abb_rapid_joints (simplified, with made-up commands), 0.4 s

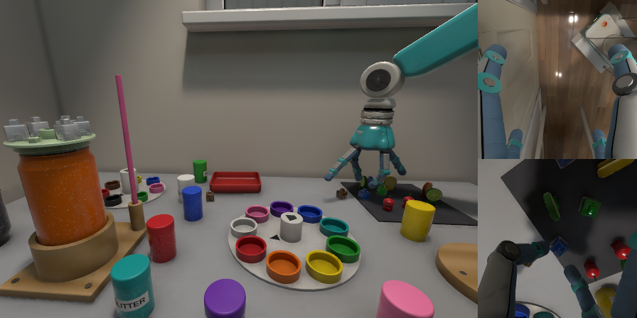R joints 61 113 -90 107 103 -58 -145, 298 -590 50, 0 0 -100, -86 52 0, 27, tips 0 -21 123, 96 0 108, 0 20 123, -96 0 109. L joints 96 71 -52 107 -64 113 -25, 388 266 340, 0 0 -100, 0 -100 0, 126, tips 0 73 123, 73 0 123, 0 -73 123, -73 0 123. Torso joints 394. Base. Head -42 16. Camera 147 -62 232, 71 -64 -28, -67 -74 0
T_ROB_R: MoveAbsJ [61.4,112.6,-89.6,107.1,103.1,-57.6,-145.0], v10, fine, tool0;
T_ROB_R: g_MoveTo 27.2;
T_ROB_R: Set_thumb [0.0,-20.6,122.8];
T_ROB_R: Set_index [96.4,0.0,108.3];
T_ROB_R: Set_middle [0.0,20.0,123.0];
T_ROB_R: Set_ring [-95.9,0.0,108.6];
T_ROB_L: MoveAbsJ [96.1,70.8,-51.9,106.7,-64.1,112.9,-24.9], v10, fine, tool0;
T_ROB_L: g_MoveTo 126.1;
T_ROB_L: Set_thumb [0.0,72.7,123.1];
T_ROB_L: Set_index [72.8,0.0,123.1];
T_ROB_L: Set_middle [0.0,-72.8,123.1];
T_ROB_L: Set_ring [-72.8,0.0,123.1];
Set_torso [393.5];
Set_base [0.0,0.0,0.0];
Set_head [-41.9,16.0];

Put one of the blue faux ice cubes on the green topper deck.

T_ROB_R: MoveAbsJ [59.0,110.5,-91.0,107.2,100.9,-53.2,-143.3], v80, fine, tool0;
T_ROB_R: g_MoveTo 27.6;
T_ROB_R: Set_thumb [0.0,-20.1,123.0];
T_ROB_R: Set_index [97.1,0.0,108.2];
T_ROB_R: Set_middle [0.0,19.8,122.7];
T_ROB_R: Set_ring [-96.0,0.0,108.6];
Set_base [0.2,0.0,0.0];
